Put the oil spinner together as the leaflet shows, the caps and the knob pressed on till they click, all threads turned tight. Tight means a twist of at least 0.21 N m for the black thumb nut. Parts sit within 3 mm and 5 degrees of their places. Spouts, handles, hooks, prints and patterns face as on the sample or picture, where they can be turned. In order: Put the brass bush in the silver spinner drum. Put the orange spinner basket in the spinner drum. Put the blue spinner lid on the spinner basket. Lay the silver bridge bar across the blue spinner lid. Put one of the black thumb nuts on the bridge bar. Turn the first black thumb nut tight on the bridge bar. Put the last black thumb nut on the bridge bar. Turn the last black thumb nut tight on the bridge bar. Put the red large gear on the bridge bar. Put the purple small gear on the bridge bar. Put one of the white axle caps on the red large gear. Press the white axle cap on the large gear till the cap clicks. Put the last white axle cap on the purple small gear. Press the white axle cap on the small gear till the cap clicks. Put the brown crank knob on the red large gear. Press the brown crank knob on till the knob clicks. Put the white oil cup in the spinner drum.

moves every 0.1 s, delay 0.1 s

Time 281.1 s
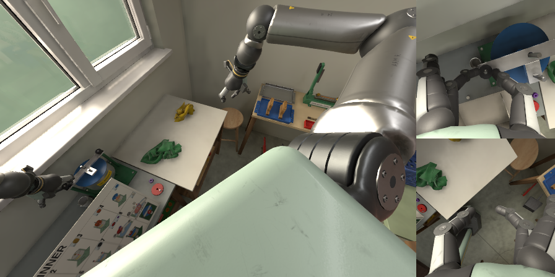C557 R525611379486597522585500553037t500472645i523602629m500526646r477602629e601533333 L344655288473594523572504569019t500520644i523412641m500483645r477413641e362550207

L500498499502505502500r500502501
L501498498502505502500r500502501
L501498498502505502500
L501498498502504502500
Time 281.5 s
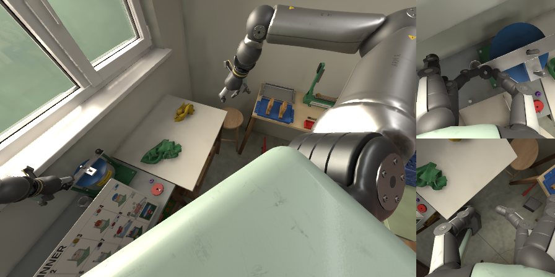C557 R525611379486597522585500553037t500472645i523602629m500526646r477602629e601533333 L344655287472592528576503565019t500520644i523413641m500483645r477418644e362550203

L501498499501502501500
hold
hold
hold
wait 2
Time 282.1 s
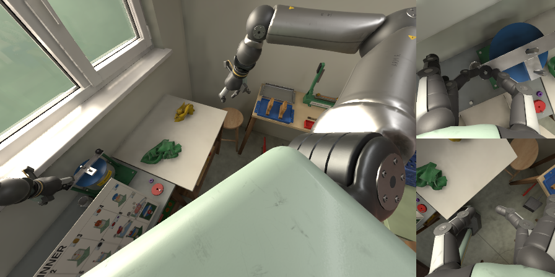C557 R525611379486597522585500553037t500472645i523602629m500526646r477602629e601533333 L344655287472591529577504563019t500520644i523413641m500483645r477419644e362551202

L501497499
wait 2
L501496499499499499500t500488496m500517494
L501495499497497497500t500501500m500501500
L501494500495492496500m500499500
L501494500495486495500
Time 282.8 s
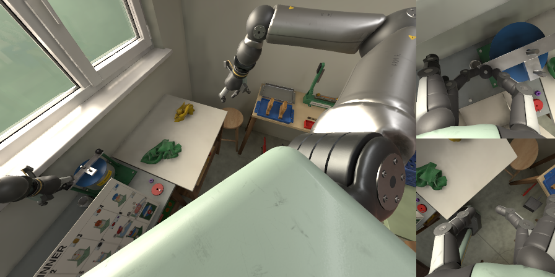C557 R525611379486597522585500553037t500472645i523602629m500526646r477602629e601533333 L344655287473593525575503566022t500522645i523413641m500482646r477419644e362550203

L501497500495478494500t500500499m500499499
L501500500496471495500t500502500i500497498m500497500r500496498e503500533
L501501501498468498500t500504500i500493495r500490494
L500502500499469500500i500492494m500497501r500487492
